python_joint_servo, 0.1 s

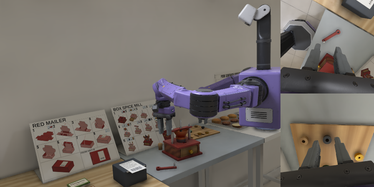R joints 98 67 62 92 69 81 105, 505 -404 62, 0 0 -100, -97 25 0, 36. L joints 95 77 90 119 -49 -113 -17, 430 316 204, 0 -2 -100, 99 -11 0, 34. Torso joints 830. Base. Camera -137 1360 568, 55 -82 -15, -84 -54 -7
right.servo_j([1.708, 1.169, 1.074, 1.606, 1.208, 1.421, 1.835])
right.gripper.move(0.036)
left.servo_j([1.650, 1.343, 1.565, 2.079, -0.855, -1.977, -0.297])
left.gripper.move(0.034)
torso.move(0.830)
base.move(0.000, 0.000, 0.000)

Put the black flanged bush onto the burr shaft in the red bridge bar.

right.servo_j([1.676, 1.147, 1.073, 1.587, 1.216, 1.383, 1.855])
left.servo_j([1.650, 1.342, 1.565, 2.078, -0.855, -1.976, -0.298])
